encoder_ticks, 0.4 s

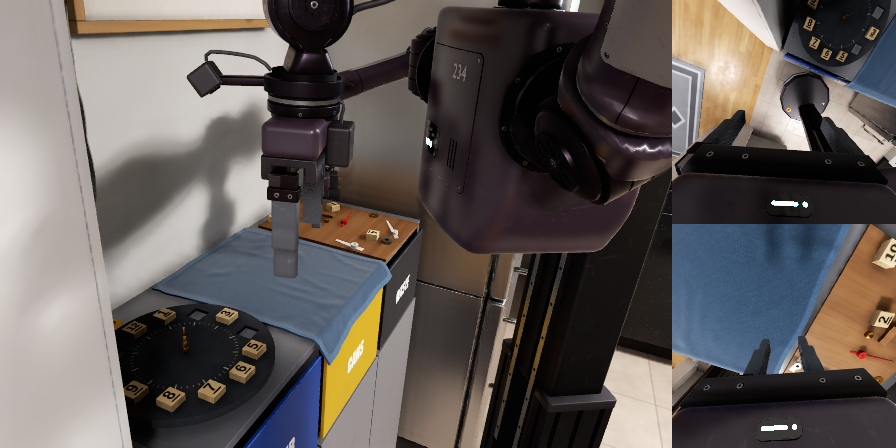R joints 88 113 -108 123 -72 -10 104, 241 -459 92, 0 1 -100, -9 -100 -1, 40. L joints 149 46 -116 135 -75 40 160, 328 158 342, 0 0 -100, -28 -96 0, 110. Torso joints 866. Base. Camera 365 605 553, -14 -90 -40, -99 14 5
3051,3333,815,3451,1225,1933,3230,40,3738,2568,730,3588,1197,2506,3863,110,866,0,0,2048

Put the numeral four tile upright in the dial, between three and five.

2993,3559,813,3459,1281,1947,3146,40,3738,2566,730,3586,1197,2506,3862,110,865,0,0,2048
